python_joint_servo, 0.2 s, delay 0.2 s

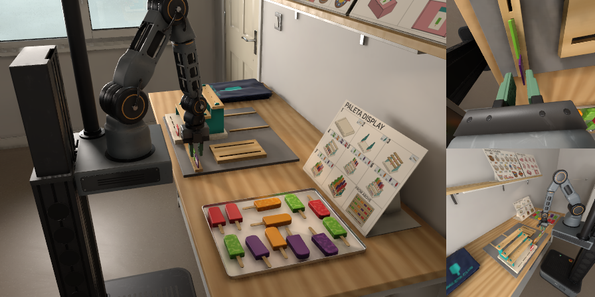R joints -28 29 143 1 8 116, 293 123 82, -1 0 -100, 100 1 -1, 22. Torso joints 579. Base. Camera 67 -1210 775, 22 87 -45, 97 -25 -1
arm.servo_j([-0.481, 0.508, 2.498, 0.020, 0.141, 2.024])
arm.gripper.move(0.022)
torso.move(0.579)
base.move(0.000, 0.000, 0.000)

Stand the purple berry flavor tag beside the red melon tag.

arm.servo_j([-0.481, 0.529, 2.489, -0.021, 0.122, 2.056])
